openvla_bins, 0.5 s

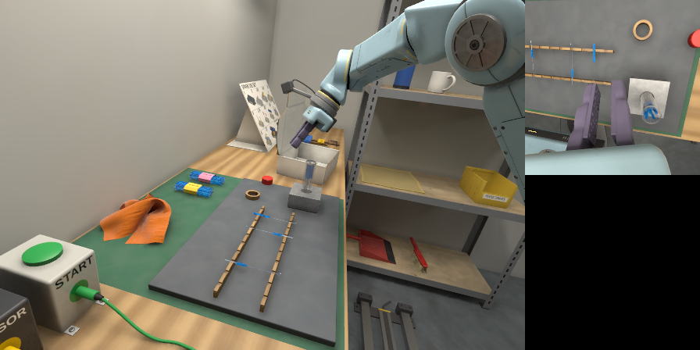R 78 -80 648, -60 76 24, 0 -31 95, 14. Base. Camera 364, 10 -92 -39

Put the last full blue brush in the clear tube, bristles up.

93 154 116 123 170 68 50 128 128 128
